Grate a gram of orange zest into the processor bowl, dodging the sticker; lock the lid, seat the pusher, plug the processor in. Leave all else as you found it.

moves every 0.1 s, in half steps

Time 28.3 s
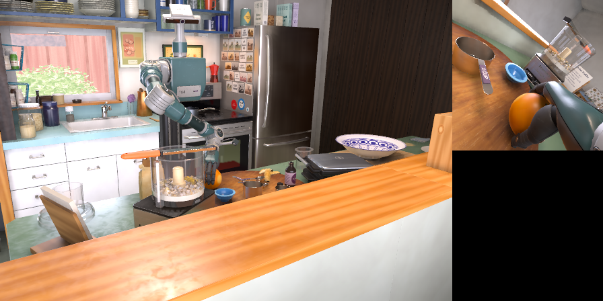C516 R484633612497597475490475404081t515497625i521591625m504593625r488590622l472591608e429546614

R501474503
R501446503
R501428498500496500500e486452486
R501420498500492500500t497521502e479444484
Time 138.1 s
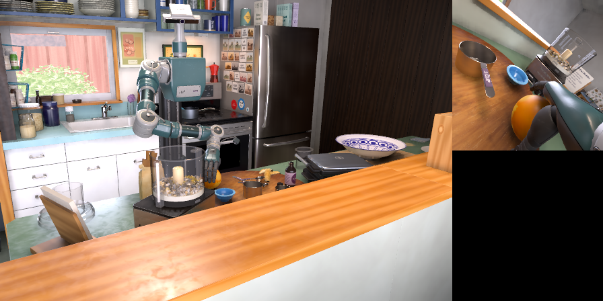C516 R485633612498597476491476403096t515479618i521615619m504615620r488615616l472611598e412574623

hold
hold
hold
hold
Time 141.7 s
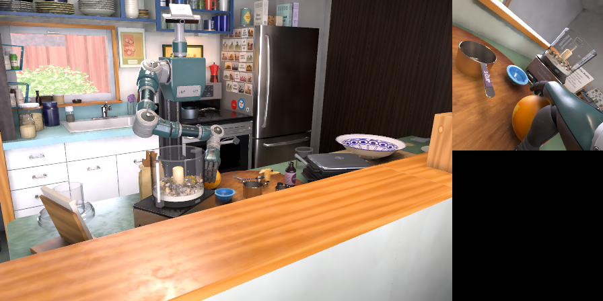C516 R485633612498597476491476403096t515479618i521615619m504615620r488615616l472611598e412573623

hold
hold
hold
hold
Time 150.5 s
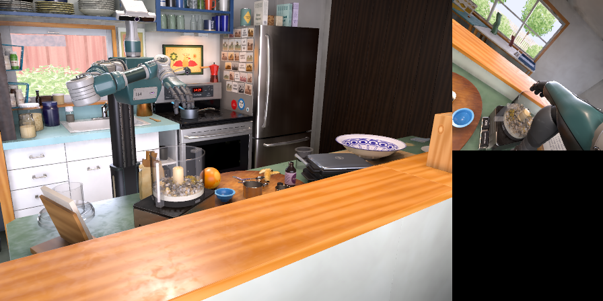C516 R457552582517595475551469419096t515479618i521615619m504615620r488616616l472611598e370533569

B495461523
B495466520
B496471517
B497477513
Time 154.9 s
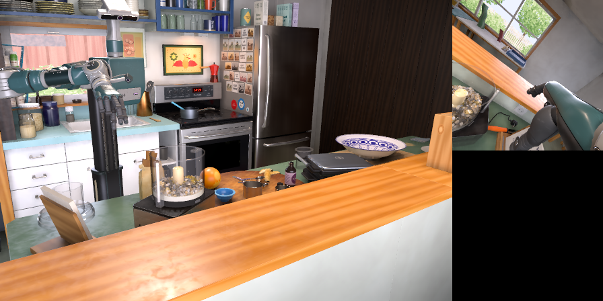C516 R410555524518594471549466420096t515488623i524604625m507607625r490540566l478539560e307527564

R468516404500504500500
R469516402500506500500
R469516405498504499500
R478510432
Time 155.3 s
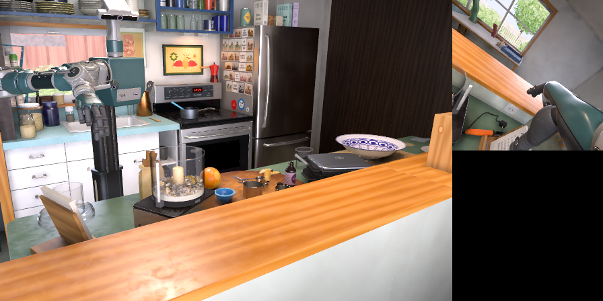C516 R403559502517594471547466418096t515488623i524604625m507607625r490540566l478539560e305527565

R490502472498502499500
hold
hold
hold
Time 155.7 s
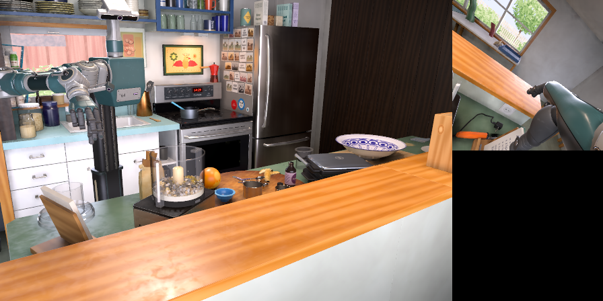C516 R402559498517594470546466418096t515488623i524604625m507607625r490540566l478539560e305527565

R499500504
hold
hold
hold
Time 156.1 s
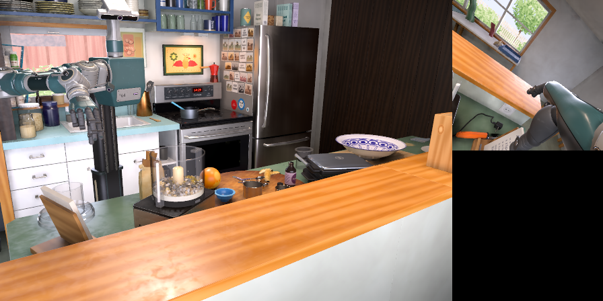C516 R402559498517594470546466418096t515488623i524604625m507607625r490540566l478539560e305527565

hold
hold
hold
hold
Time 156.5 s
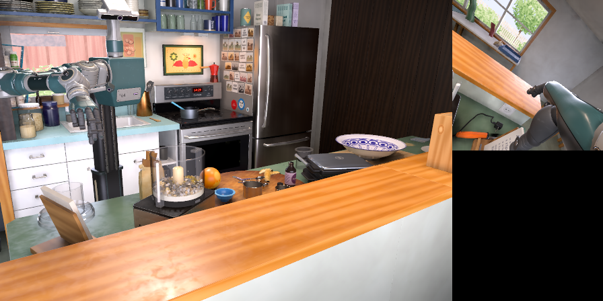C516 R402559498517594470546466418096t515488623i524604625m507607625r490540566l478539560e305527565

hold
hold
hold
hold
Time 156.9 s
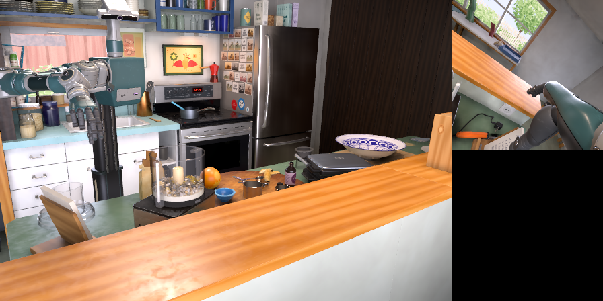C516 R402559498517594470546466418096t515488623i524604625m507607625r490540566l478539560e305527565

hold
hold
hold
hold
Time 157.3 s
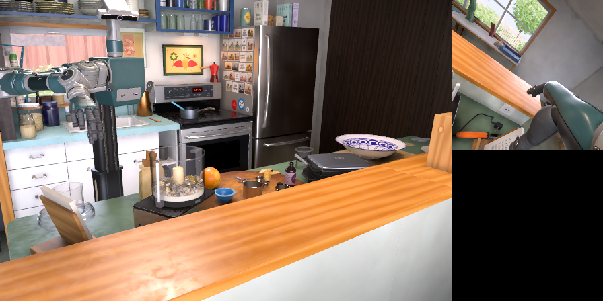C516 R402559498517594470546466418096t515488623i524604625m507607625r490540566l478539560e305527565

hold
hold
hold
hold
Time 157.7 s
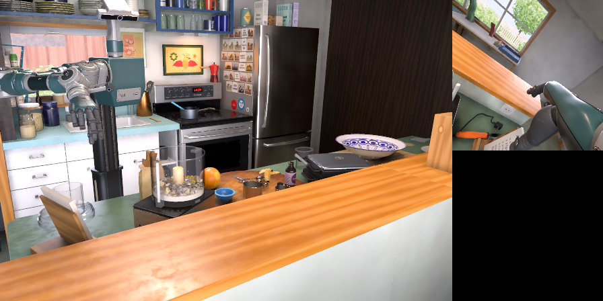C516 R402559498517594470546466418096t515488623i524604625m507607625r490540566l478539560e305527565

hold
hold
hold
hold
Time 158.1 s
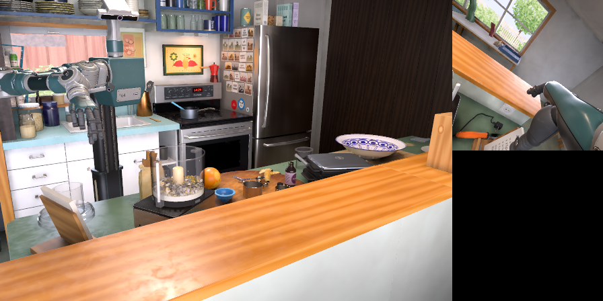C516 R402559498517594470546466418096t515488623i524604625m507607625r490540566l478539560e305527565

hold
hold
hold
hold
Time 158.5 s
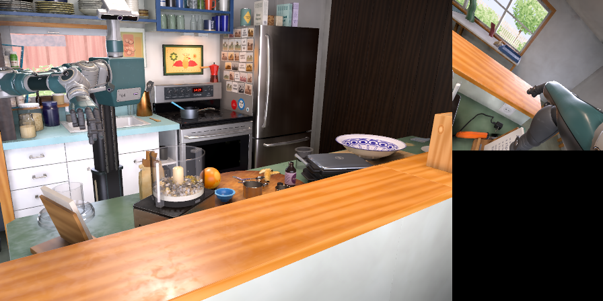C516 R402559498517594470546466418096t515488623i524604625m507607625r490540566l478539560e305527565

hold
hold
hold
hold
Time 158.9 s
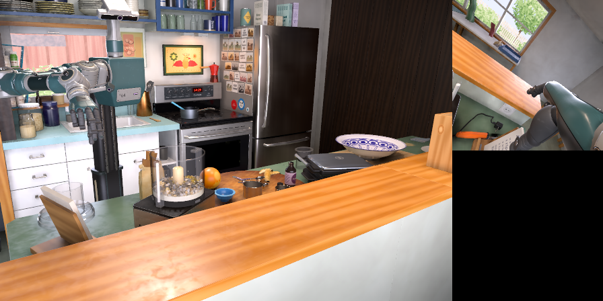C516 R402559498517594470546466418096t515488623i524604625m507607625r490540566l478539560e305527565

hold
hold
hold
hold
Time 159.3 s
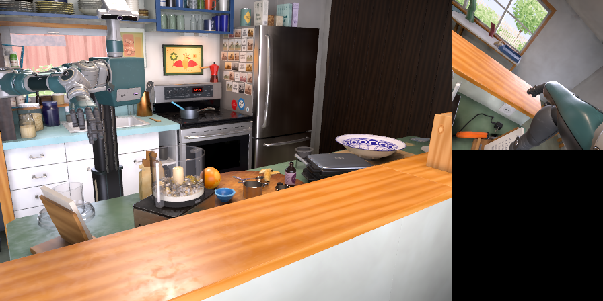C516 R402559498517594470546466418096t515488623i524604625m507607625r490540566l478539560e305527565

hold
hold
hold
hold
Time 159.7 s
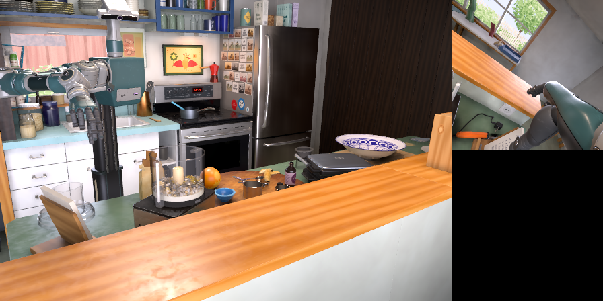C516 R402559498517594470546466418096t515488623i524604625m507607625r490540566l478539560e305527565

hold
hold
hold
hold
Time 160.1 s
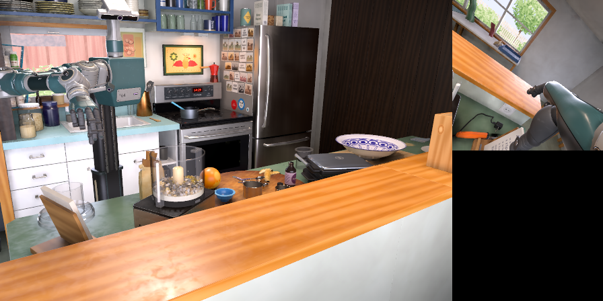C516 R402559498517594470546466418096t515488623i524604625m507607625r490540566l478539560e305527565

hold
hold
hold
hold
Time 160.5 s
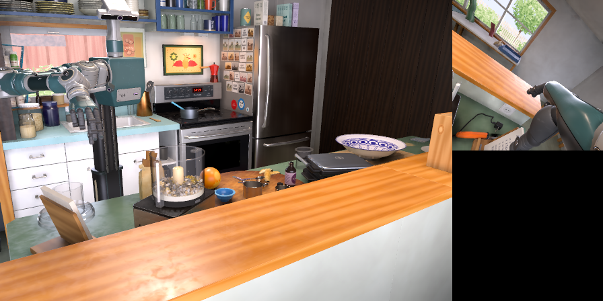C516 R402559498517594470546466418096t515488623i524604625m507607625r490540566l478539560e305527565

hold
hold
hold
hold
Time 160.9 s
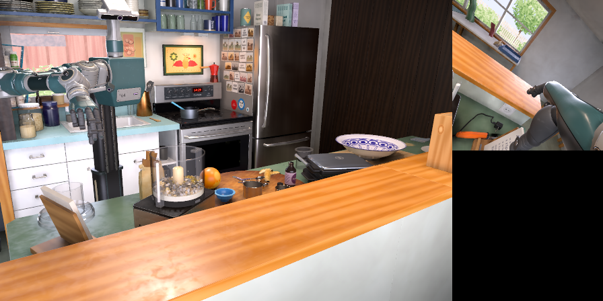C516 R402559498517594470546466418096t515488623i524604625m507607625r490540566l478539560e305527565

hold
hold
hold
hold
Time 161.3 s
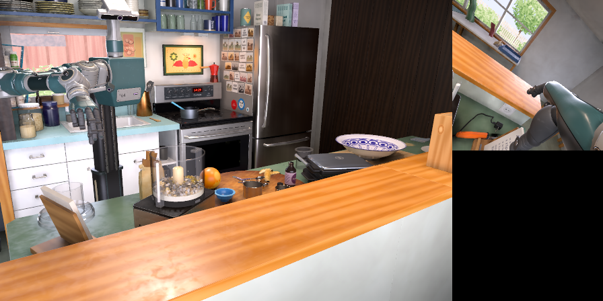C516 R402559498517594470546466418096t515488623i524604625m507607625r490540566l478539560e305527565

hold
hold
hold
hold
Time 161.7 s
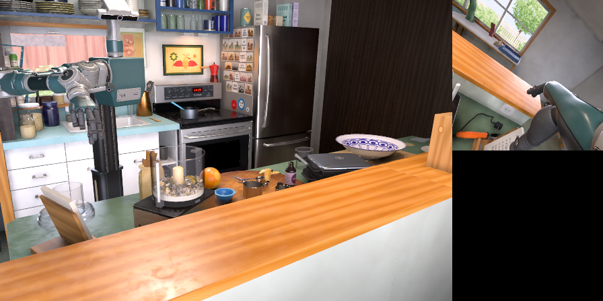C516 R402559498517594470546466418096t515488623i524604625m507607625r490540566l478539560e305527565

hold
hold
hold
hold
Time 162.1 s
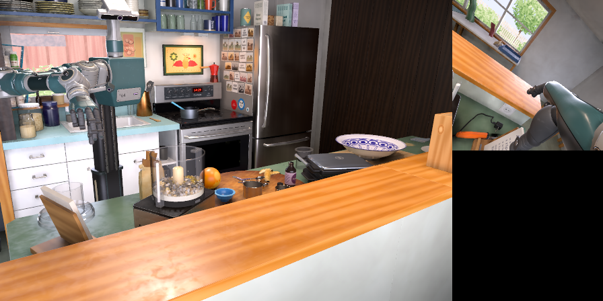C516 R402559498517594470546466418096t515488623i524604625m507607625r490540566l478539560e305527565

hold
hold
hold
hold
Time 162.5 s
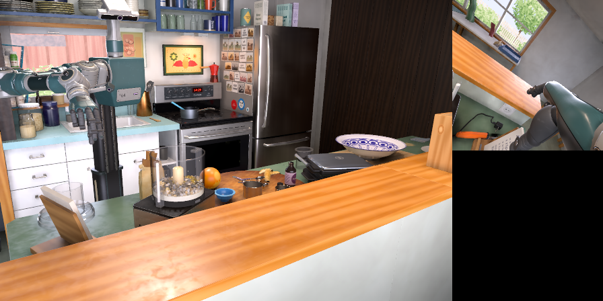C516 R402559498517594470546466418096t515488623i524604625m507607625r490540566l478539560e305527565

hold
hold
hold
hold
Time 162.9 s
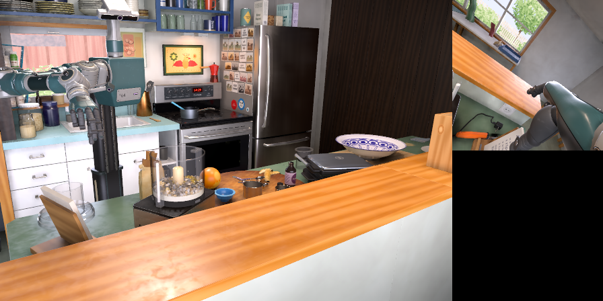C516 R402559498517594470546466418096t515488623i524604625m507607625r490540566l478539560e305527565

hold
hold
hold
hold
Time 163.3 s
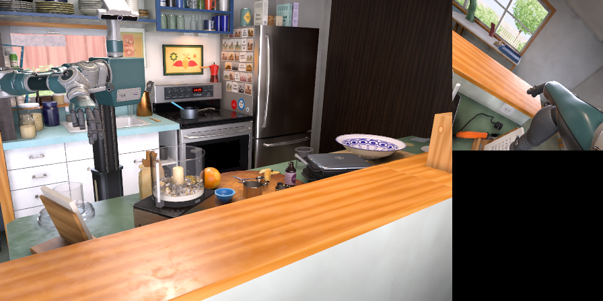C516 R402559498517594470546466418096t515488623i524604625m507607625r490540566l478539560e305527565

hold
hold
hold
hold
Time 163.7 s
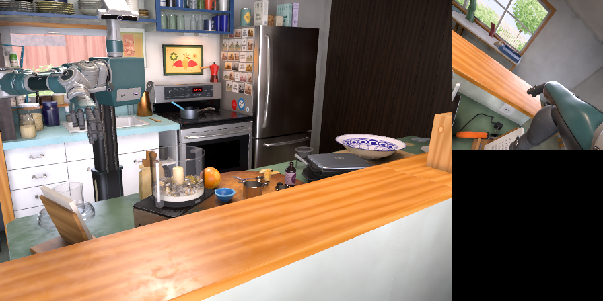C516 R402559498517594470546466418096t515488623i524604625m507607625r490540566l478539560e305527565

hold
hold
hold
hold
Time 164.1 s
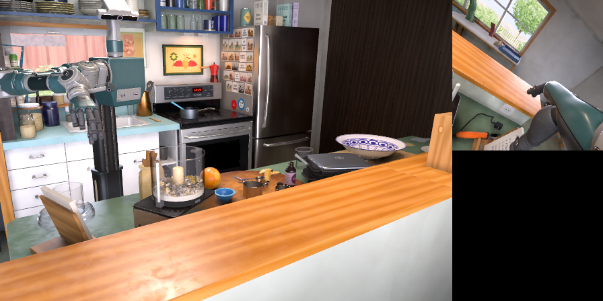C516 R402559498517594470546466418096t515488623i524604625m507607625r490540566l478539560e305527565

hold
hold
hold
hold
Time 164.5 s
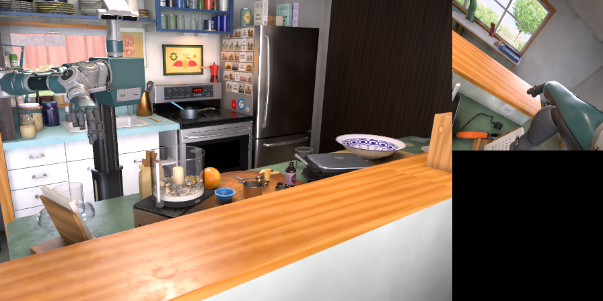C516 R402559498517594470546466418096t515488623i524604625m507607625r490540566l478539560e305527565

hold
hold
hold
hold
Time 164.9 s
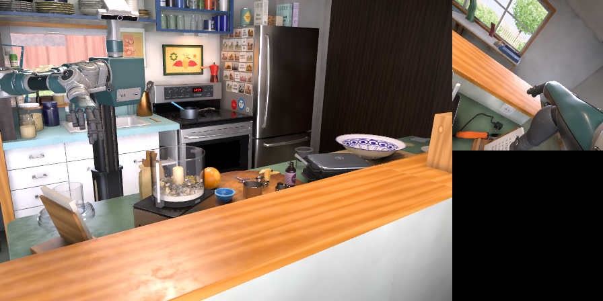C516 R402559498517594470546466418096t515488623i524604625m507607625r490540566l478539560e305527565

hold
hold
Ri499501499m499500500r500500502
Rr500498516l501497508
